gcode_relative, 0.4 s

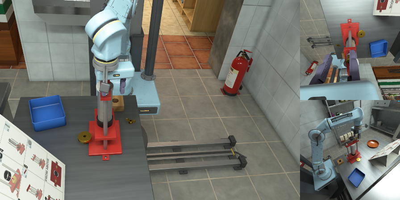R 559 -80 295, 0 0 -100, 16 -99 0, 44. Camera 1186 -103 804, -74 19 -65, 16 98 11

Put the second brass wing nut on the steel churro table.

G91 G1 X-15.6 Y-5.8 Z-1.5 A-0.1 B0.0 C0.8 S43.6
